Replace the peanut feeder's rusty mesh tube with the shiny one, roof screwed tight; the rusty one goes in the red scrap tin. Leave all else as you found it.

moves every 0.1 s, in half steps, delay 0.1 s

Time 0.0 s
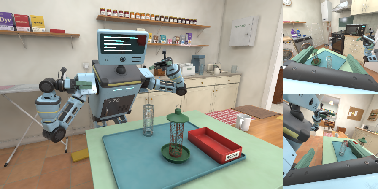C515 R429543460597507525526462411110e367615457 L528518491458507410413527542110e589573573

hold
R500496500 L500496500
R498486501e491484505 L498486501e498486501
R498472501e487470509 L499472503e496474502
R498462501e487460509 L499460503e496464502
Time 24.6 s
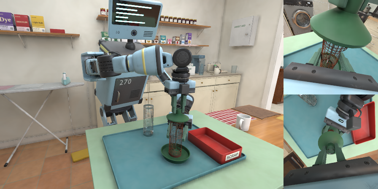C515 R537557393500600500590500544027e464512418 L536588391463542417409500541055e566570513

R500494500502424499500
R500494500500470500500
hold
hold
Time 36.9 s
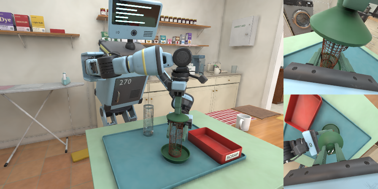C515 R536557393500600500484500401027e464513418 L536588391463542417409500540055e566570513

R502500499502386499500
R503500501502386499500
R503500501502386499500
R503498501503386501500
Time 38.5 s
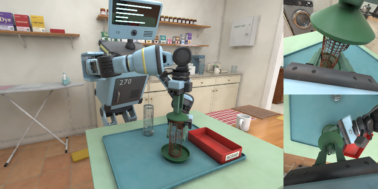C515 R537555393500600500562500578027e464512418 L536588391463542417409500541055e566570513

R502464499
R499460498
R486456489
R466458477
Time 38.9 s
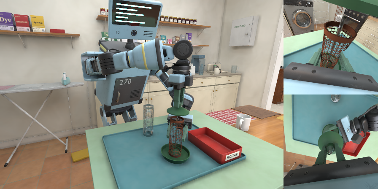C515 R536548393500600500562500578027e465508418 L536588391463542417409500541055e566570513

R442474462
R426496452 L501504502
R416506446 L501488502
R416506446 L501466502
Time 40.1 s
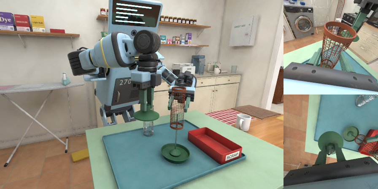C515 R503546372500600500562500578027e438509409 L536550391464542417408500540055e573553506

L498430501
L498452501
L500478500
L500492500
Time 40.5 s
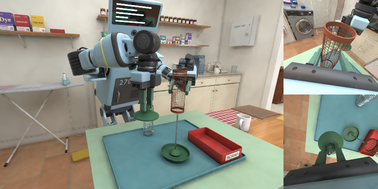C515 R503546372500600500562500578027e438509409 L536536391464542417408500540055e574547503

hold
hold
L508502503500508491500
L516504505500516482500
L528508511499526471500
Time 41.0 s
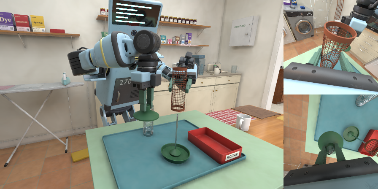C515 R503546372500600500562500578027e438509409 L537536392462544418410504544055e575545503

L537510515499536462500
L549510517499544453500
L554510517498548447500
L557514520498550443500
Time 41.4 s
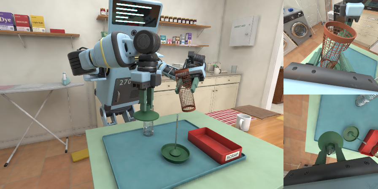C515 R503546372500600500562500578027e438509409 L546538395456556430431529567055e579537503

L557516520498552443500
L557520520498554443500
L555530519498552443500
L553546516498552443500
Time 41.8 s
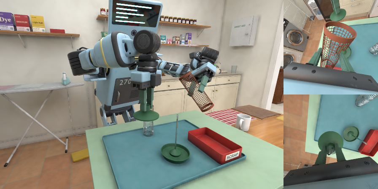C515 R503546372500600500562500578027e438509409 L558542400459574446479550584055e579527501

L549558513498552443500
L545568513498552443500
L542576512498552443500
L544578511498552443500
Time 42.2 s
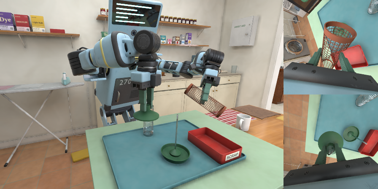C515 R503546372500600500562500578027e438509409 L569555403475588459534548581055e578525500

L546576510498550443500
L545574509499550445500
L543570509498550447500
L538560508499544453500
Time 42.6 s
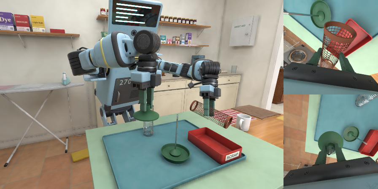C515 R503546372500600500562500578027e438509409 L579572405499593463577524558055e580530502

L530550505499534462500
L520534503497524472500
L513522503498516483500
L505512502500508491500
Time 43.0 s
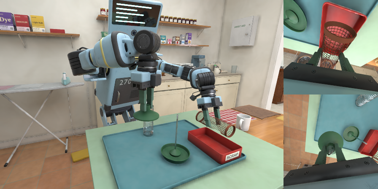C515 R503546372500600500562500578027e438509409 L585582406514591460593501537055e582533505

hold
L500500500
hold
L500502500
L500516500
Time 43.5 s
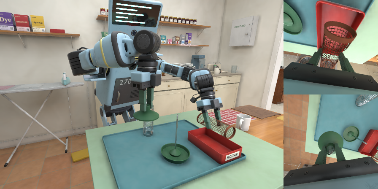C515 R503546372500600500562500578027e438509409 L585583406515591460593500536055e582533505

L500534500
L500556500
L500570500
L498572501
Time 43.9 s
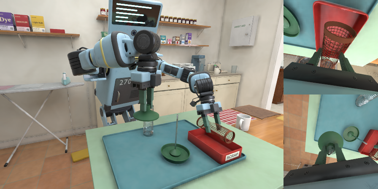C515 R503546372500600500562500578027e438509409 L585594406515591461593500536055e580538505

L497562499
L500546500
L500532500
L500514500
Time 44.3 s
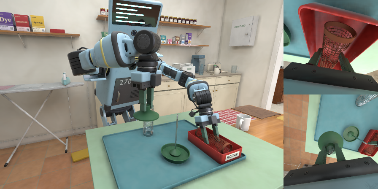C515 R503546372500600500562500578027e438509409 L585604406515591461593500536055e578543504

hold
hold
L500500500500500500512
hold
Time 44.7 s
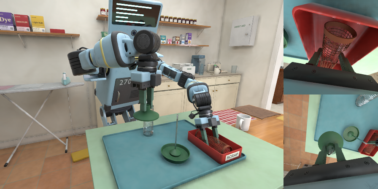C515 R503546372500600500562500578027e438509409 L585605406515591460593500536055e578543504

L500500500
hold
L500490504e505504506
L497470511
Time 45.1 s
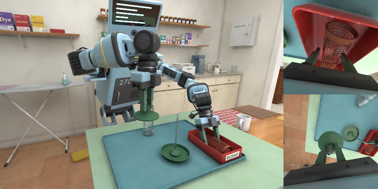C515 R503546372500600500562500578027e438509409 L585605406515591460593500536067e578544505

L492442520
L489414528501498502500
L476402537505488515500
L457400547515474533500
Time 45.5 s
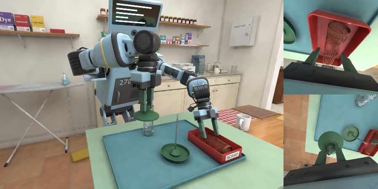C515 R503546372500600500562500578027e438509409 L583591411514591461593502537067e585537509

L441402552520464548500
L432404555523456558500
L425410556526450563500
L424418557529450566500
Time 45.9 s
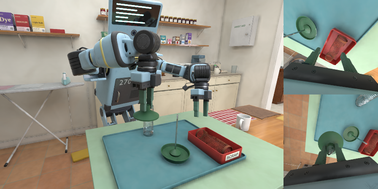C515 R503546372500600500562500578027e438509409 L570570422489596474573526564067e588531511

L423444555529450566500
L422474553527450567500
L422500553527450567500
L422516553527448567500
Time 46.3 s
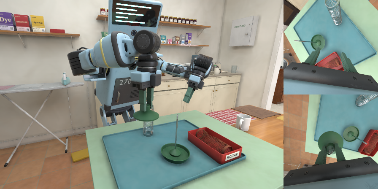C515 R503546372500600500562500578027e438509409 L551560435448583481521535591067e591539517

L424522553526450565500
L426522549526452565500
L434520543524456560500
L445516537519462551500
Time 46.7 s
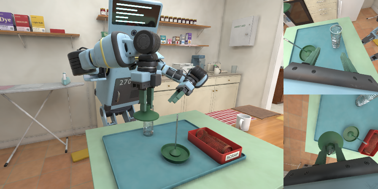C515 R503546372500600500562500578027e438509409 L537564444425560471478518596067e593558533

L460510527515470537500
L473508518511480526500
L485506510505490515500
L493504504
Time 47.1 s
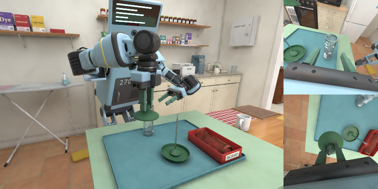C515 R503546372500600500562500578027e438509409 L529567450419543461457501590067e591566543

hold
L500500500500500500500
hold
hold
L493512495500500500525
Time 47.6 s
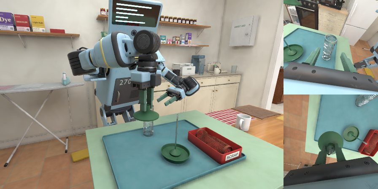C515 R503546372500600500562500578027e438509409 L528567450419542460456500590067e591566543

L483528489
L470546481
L460558475
L452562473
